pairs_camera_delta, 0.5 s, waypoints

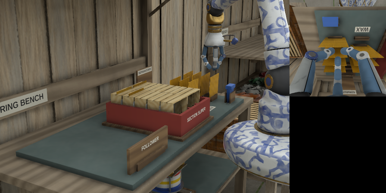R 298 -130 1703, 2 96 28, -88 15 -45, 18, tips 0 -17 146, 15 9 146, -14 9 146. Base. Camera 1373, -1 -96 -27

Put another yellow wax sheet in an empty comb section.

position x=+12 y=+7 z=+12 rotation rx=+0.4 ry=+0.1 rz=-0.2 grip=+1 index index_x=+1 index_y=+0 index_z=+0 middle middle_x=+0 middle_y=+0 middle_z=+0 | base forward=+0 left=-1 turn_left=+0.0
